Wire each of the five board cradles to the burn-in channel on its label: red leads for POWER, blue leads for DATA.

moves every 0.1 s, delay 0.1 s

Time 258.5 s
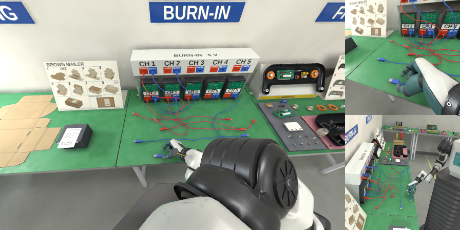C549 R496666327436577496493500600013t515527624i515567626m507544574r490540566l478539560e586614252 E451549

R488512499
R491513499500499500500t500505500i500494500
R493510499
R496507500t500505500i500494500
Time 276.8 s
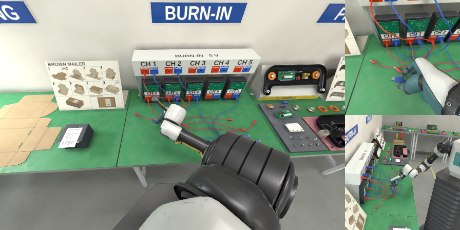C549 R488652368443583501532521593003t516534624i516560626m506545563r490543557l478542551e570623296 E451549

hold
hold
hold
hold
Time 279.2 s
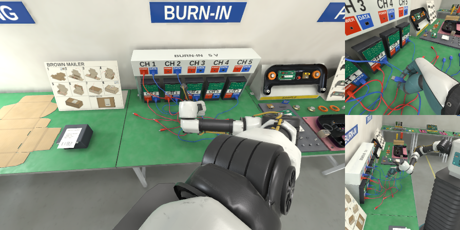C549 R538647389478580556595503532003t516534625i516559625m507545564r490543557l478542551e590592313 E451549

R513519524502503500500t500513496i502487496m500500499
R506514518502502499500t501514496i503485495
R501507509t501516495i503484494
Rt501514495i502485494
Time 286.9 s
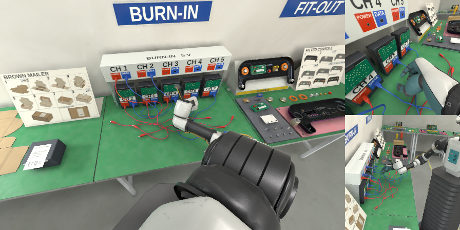C549 R523651400466575558586499551011t514528624i515566625m507543569r490541563l478540557e574616303 E451549

R462492466500474499500m499500502r500500502l501500502
R464491466500474499500m499500502
R466490466499474500500m500500502
R467490466499473500500m500500502r500499501l500499501
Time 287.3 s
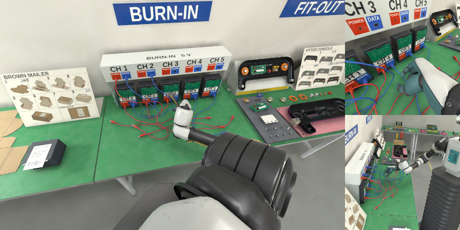C549 R508648386449575542563498578011t515528625i515566625m506543571r490541565l479540558e581613298 E451549

R470490466499473500500m500500502
R472491467500473500500
R472494468500473500500m500501502
R472498472500472499500
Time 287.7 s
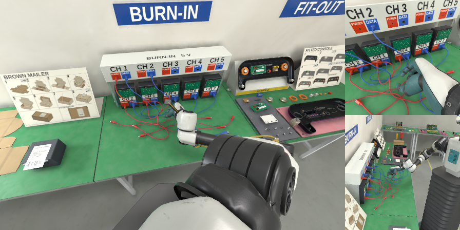C549 R496645372438575521531498595011t515528625i515566625m506543573r490540566l478539559e589605299 E451549

R472503477499472499500
R471510481499472499500
R470516485499473499500
R469520488499474500500
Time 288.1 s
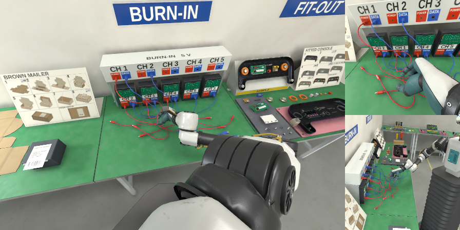C549 R486649363436577496493499600011t515528625i515566625m506543574r490540566l478539559e587608298 E451549

R468522490500475500500
R468526492500479500500
R469529495500484499500
R474528498500490499500
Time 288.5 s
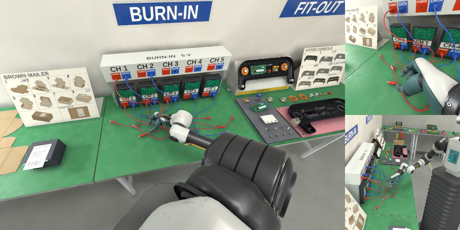C549 R474659359439576477465500594011t515528625i515566625m506543574r490540566l478539559e573621294 E451549

R483523502
R491514503
hold
hold
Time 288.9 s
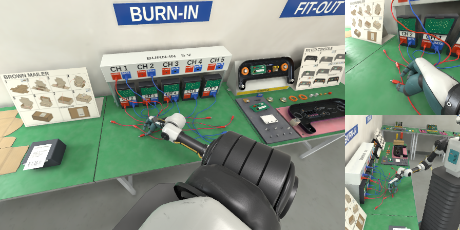C549 R469666360441577475461500592011t515528625i515566625m506543574r490540566l478539559e565627292 E451549

hold
hold
R496504497
R492509495
R490512495500501500500
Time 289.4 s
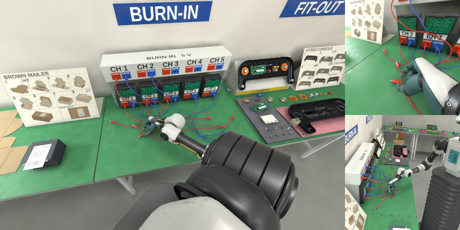C549 R468668359441577475462500592011t515528625i515566625m506543574r490540566l478539559e563628290 E451549

R492511496t500506500i500496500
R494510497
R497507498t500506500i500496500
R498503499t500505500i500495500
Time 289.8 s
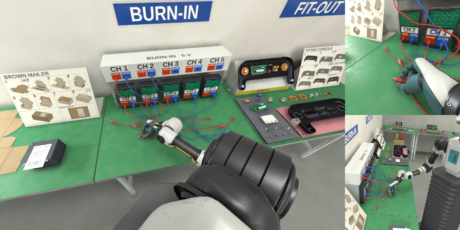C549 R466672358440577476462500593004t515533625i515562625m506544574r490540566l478539559e559631288 E451549

Rt500506499i501495500
Rt499507499i500495500
Rt499505498i500497499
Rt500511497i502491497m500500498r500500498l501501499
Rt501517494i503485494m500500497r500500497l501501497
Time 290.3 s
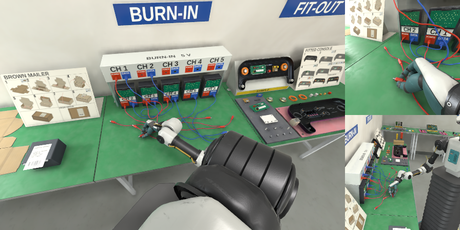C549 R466672358440577476462500593001t516535625i516559626m506544574r490540566l478539559e558631288 E451549

Rt501519493i503484494m500500497r500500497
R500497498t500519493i502484494m500500497r500500497l501500498
R501488496m500500497r500500497l501500498
R505476495500502500500t501515495i502486495m500500497l500500498
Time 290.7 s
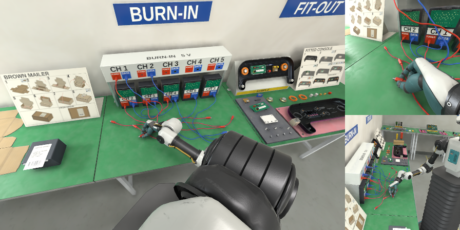C549 R466671357441577476462500593000t515537624i516558625m506544570r490540562l479540556e560630287 E451549

R511464496500506500500t501510497i501491497m500500497r500500497l500500498
R521461500500512500500t501508498i501492498m500500497l500500498
R531462506500519500500m500500497r500501497l500501498
R536468511500523500500t501511497i501490497m500500497l500501498
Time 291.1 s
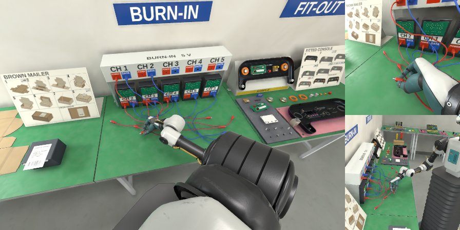C549 R472658357438577483473500596000t515536625i516559626m507544567r490540559l479540553e572624289 E451549

R537474513500525500500t501513496i502489496m500500497
R537481515500526500500t501514495i502487495m500501498r500501499l500501499
R536486517500527500500t502516494i503485494
R535490519500527500500t502517494i503484494r500501499
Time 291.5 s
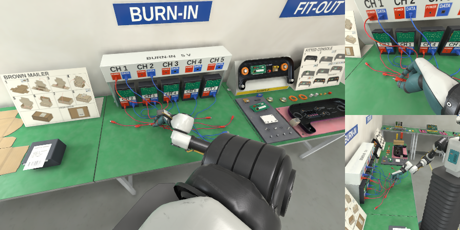C549 R487649364436577504507500600000t516537625i516558626m507545563r490541557l478541551e584613293 E451549

R534494521501527500500t502518493i503483493r500501499
R532499523501527500500r500501499
R530504526500527500500
R529507530500527500500
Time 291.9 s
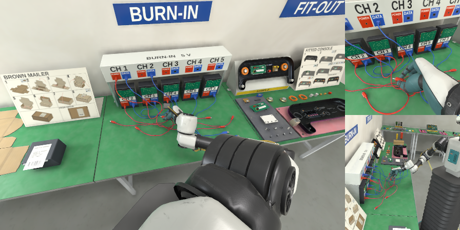C549 R500648373441576527542500591000t516537624i516558625m507545563r490542556l478542551e586610295 E451549

R527511532500526500500
R527513534500526499500
R526514535500526499500
R526513536500526499500
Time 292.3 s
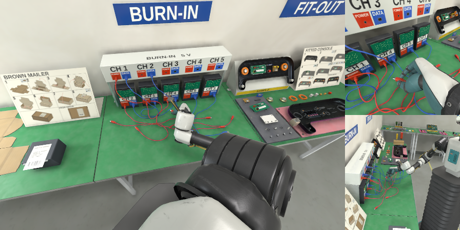C549 R512652387454576546571500571000t516537624i516558625m507545563r490542556l478542551e577617297 E451549

R526513535500526500500
R527511536500526500500
R528511536500525500500
R526510537500522500500
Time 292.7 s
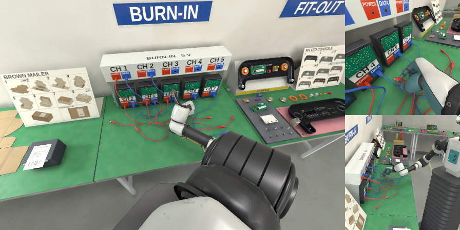C549 R524658402473576558591501542000t516537624i516558625m507545563r490542556l478542551e564622303 E451549

R523510536500519499500
R517509532500513499500
R512507527
R507504518
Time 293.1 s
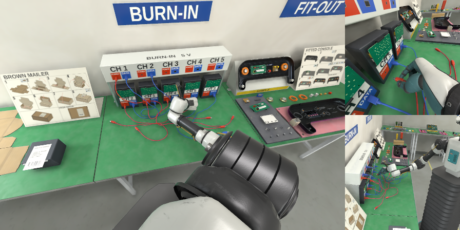C549 R533662416487577563598500520000t516537624i516558625m507545563r490542556l478542551e553622311 E451549

hold
R501499501t502515495i502486495m500500499
Rt501509497i501491497r499501500
Rt501508498i501492498
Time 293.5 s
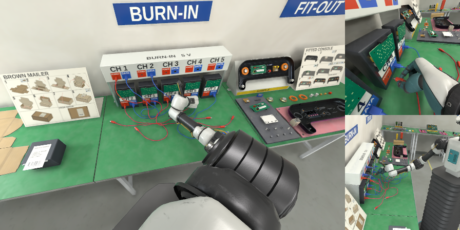C549 R534663419487577563598500520000t516537624i516558625m507545563r490543556l478542551e552622312 E451549

Rm500500501
hold
hold
R500497498
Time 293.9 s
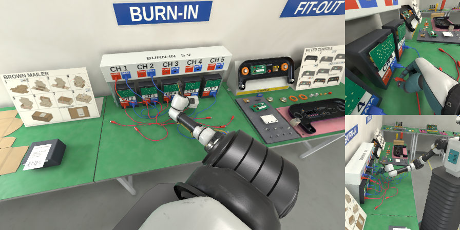C549 R534663419487577563598500520000t516537625i516559626m507545563r489543556l478542551e552622312 E451549

hold
R500497499
hold
hold
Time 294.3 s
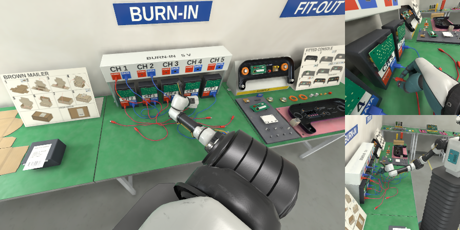C549 R534663419487577563598500520001t516537625i516559626m507545563r489543556l478542551e552621312 E451549

hold
hold
hold
hold
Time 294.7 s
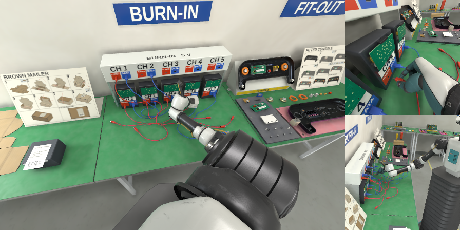C549 R534663419487577563598500520001t516537625i516559626m507545563r489543556l478542551e552621312 E451549

hold
hold
hold
hold
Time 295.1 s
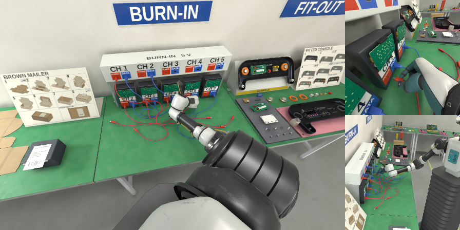C549 R534663419487577563598500520001t516537625i516559626m507545563r489543556l478542551e552621312 E451549

hold
hold
hold
R498499503501501500500
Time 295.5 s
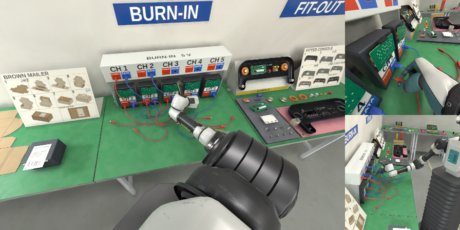C549 R534663419487577563598500520001t516537625i516559626m507545563r489543556l478542551e552621312 E451549

R497499506501502500500
R496499508
R497498507
R498498506
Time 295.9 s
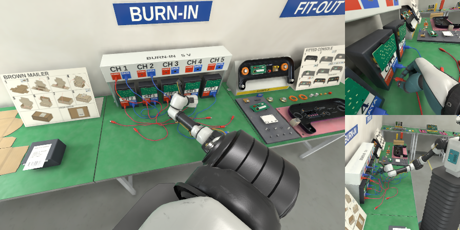C549 R534663422488576564598500518001t516537625i516559626m507545563r489543556l478542551e548621314 E451549

R498498506t500508498i502491497
R498498506501502500500
R497498506501504500500
R497498505501504500500t501509497i501491497
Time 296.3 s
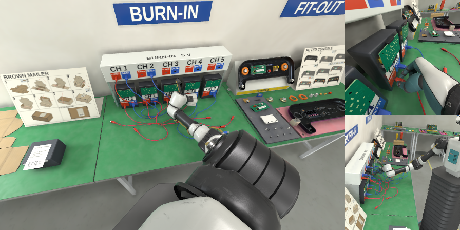C549 R533663424489576564599500517001t515536625i516559626m507545563r489543556l478542551e544621316 E451549

Rt502511496i501489496
Rt503512496i502487496
Rt503514495i502485494m500500499
Rt504515495i503484494
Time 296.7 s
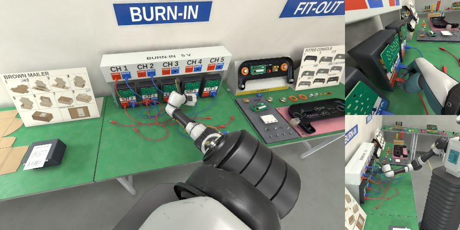C549 R533664425491576565599500514000t514537624i516559626m507545563r489543556l478542551e542621317 E451549

Rt504517494i503482493
R497497503500501501500t505524490i505476489
R495497505500505501500t505526489i505474488
R494496508500506500500
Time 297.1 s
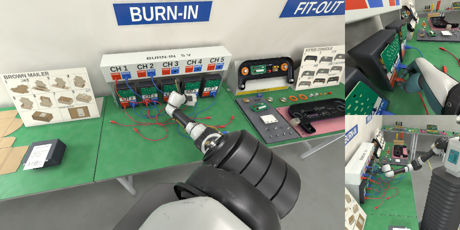C549 R533663426492576564599500512000t514537624i516558625m507545563r489543556l478542551e540620318 E451549

R493497509t506526489
R493497510
R494498510t507525489
R495498509
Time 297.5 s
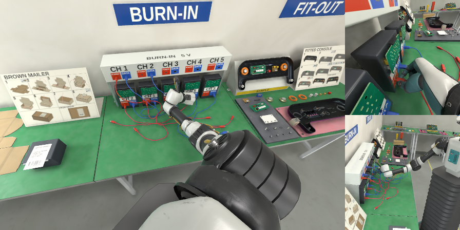C549 R532663428496577564600500507000t513539624i516559626m507545563r489543556l478542551e536619321 E451549

Rt505525489
hold
hold
R495498504t503513496i502485495
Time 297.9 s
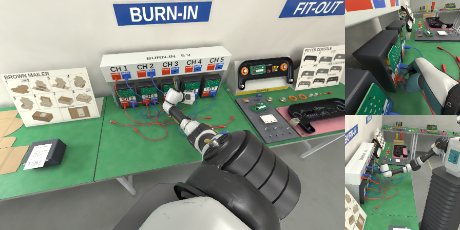C549 R532663428496577564600499507000t512540623i516560626m507545563r489543556l478542551e535619321 E451549

R496498503t501500500i500499500
R497498501t500497500i500501500
R499497499t501495500i500502499
R500495494t502491501i500504499m500500502r500499502l500500501
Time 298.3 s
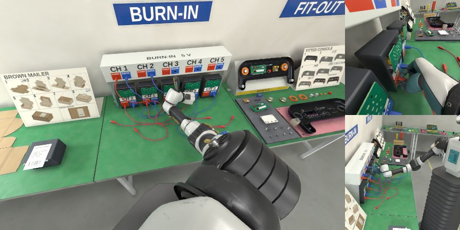C549 R531663427495576565600500508002t512537623i515564626m507545562r489543556l478542551e537619319 E451549

R501491488t502492501m500497504r500500504l500500503
R502484479501499500500i500502499m500500505r500499504l501498505
R501479471500498500500t502497500i500499500m500498505r501497504l501499503
R497474462500494500500i500498500m499500507r501497504l501498503
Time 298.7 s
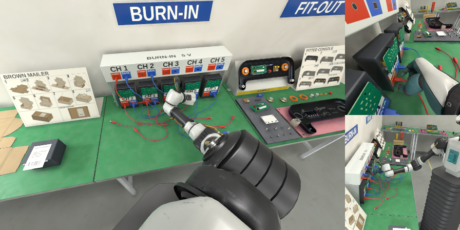C549 R532658421494576565600500509011t514530624i515567625m507544568r490541561l478540556e545621315 E451549

R492472455499491500500r500499505l501499503
R486473451499489499500
R479474449499487499500m500501502l500500502
R473478451499487499500
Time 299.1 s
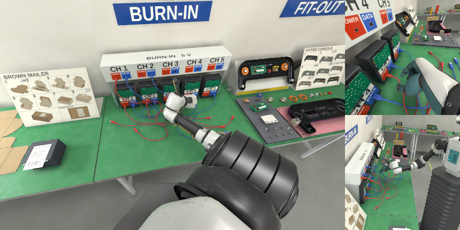C549 R526648403486576563597499523011t515529624i515566625m506543573r490540566l479539559e560622306 E451549

R469480452499487499500
R468485458499488499500
R469488463499490499500
R475491473499493499500
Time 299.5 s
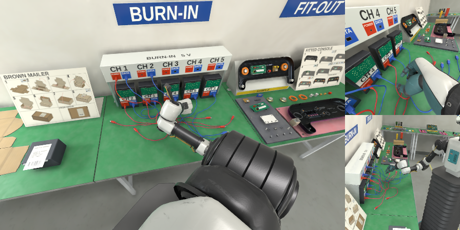C549 R515642385477577559592498538011t515529624i515566625m506544574r490540566l478539559e559628296 E451549

R481493481500495500500
R489496490500497500500
hold
R498499499
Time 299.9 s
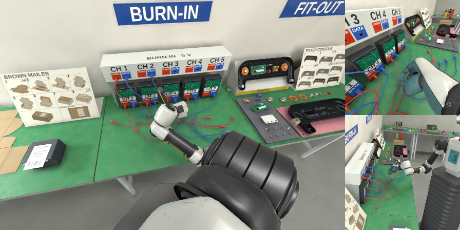C549 R510641380475578558591498542011t515529624i515566625m506544574r490540566l478539559e554631291 E451549

hold
hold
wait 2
B503508509
B509522523
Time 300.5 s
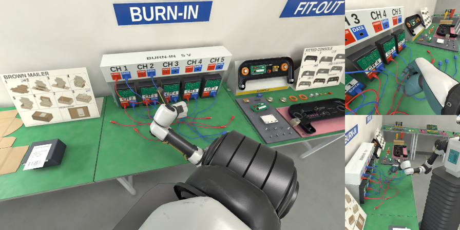C549 R509641380474578557591499542011t515529624i515566625m506544574r490540566l478539559e552631290 E451549

B514535537
B516540542
B514535536
B509522522
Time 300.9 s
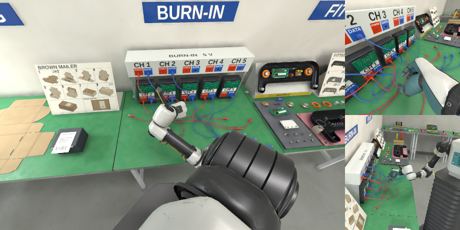C549 R510640380475578558591498542011t515529624i515566625m506544574r490540566l478539559e555632291 E451549

hold
hold
hold
hold
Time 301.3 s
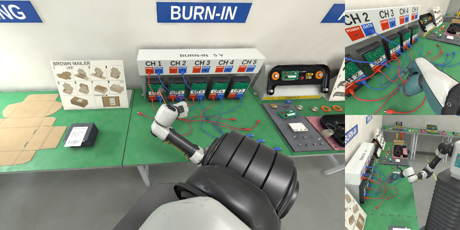C549 R510641381474578557591499542011t515529624i515566625m506544574r490540566l478539559e554631291 E451549

hold
hold
hold
hold
